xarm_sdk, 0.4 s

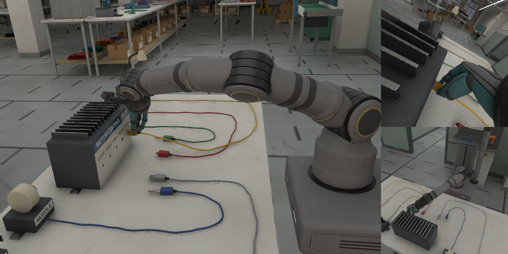R 611 -166 63, 29 -5 -95, -15 -99 0, 8, tips 11 28 104, 15 52 106, 2 47 103. Base. Camera 296 739 477, 15 -90 -40, -99 -14 -4
arm.set_servo_cartesian([611.3, -166.3, 63.2, 179.7, -17.3, -8.3])
arm.set_gripper_position(90)
arm.move_thumb(10.8, 28.2, 104.3)
arm.move_index(15.4, 51.6, 106.3)
arm.move_middle(2.1, 47.0, 103.4)
base.move(0.0, 0.0, 0.0)

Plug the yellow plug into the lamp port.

arm.set_servo_cartesian([612.2, -167.0, 63.4, 179.9, -18.3, -7.7])
arm.set_gripper_position(0)
arm.move_thumb(15.4, 50.0, 95.7)
arm.move_index(16.6, 32.9, 99.2)
arm.move_middle(3.4, 41.1, 101.6)
base.move(0.3, 0.0, 0.0)
